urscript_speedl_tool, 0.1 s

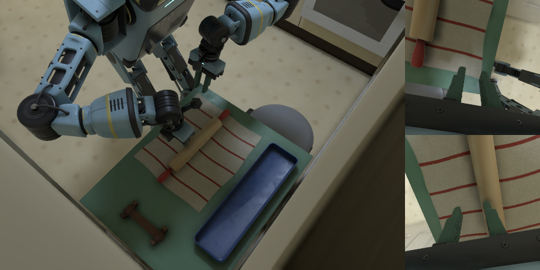R -72 911 501, 10 99 11, 76 0 -65, 36. L -6 896 692, -19 96 -22, -77 0 64, 25. Base. Camera 975, 0 87 49, 100 0 0

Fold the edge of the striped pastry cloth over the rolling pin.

speedl(in_tool([-0.137, -0.136, 0.011, -0.05, -0.48, 0.00]), a=5) # right
rq_move(197) # right
speedl(in_tool([0.108, 0.005, 0.110, 0.00, 0.00, 0.00]), a=5) # left
rq_move(198) # left
set_base([0.000, 0.000, 0.00])
